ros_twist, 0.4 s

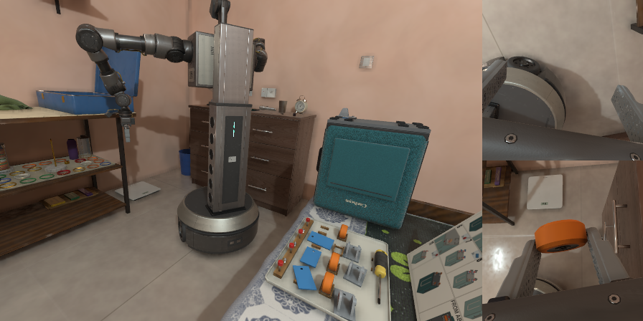R 482 -91 1013, 48 42 -77, 67 -74 1, 49. L 131 524 674, 0 0 -100, 100 4 0, 110. Base. Camera -1257 512 959, 85 -45 -29, -45 -89 6

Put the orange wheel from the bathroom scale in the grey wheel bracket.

right_twist: {linear: {x: 0.000, y: 0.000, z: 0.000}, angular: {x: 0.00, y: 0.00, z: 0.00}}
right_gripper: {position: 0.039}
left_twist: {linear: {x: 0.000, y: 0.000, z: 0.000}, angular: {x: 0.00, y: 0.00, z: 0.00}}
left_gripper: {position: 0.110}
cmd_vel: {linear: {x: -0.314, y: 0.020}, angular: {z: -0.327}}
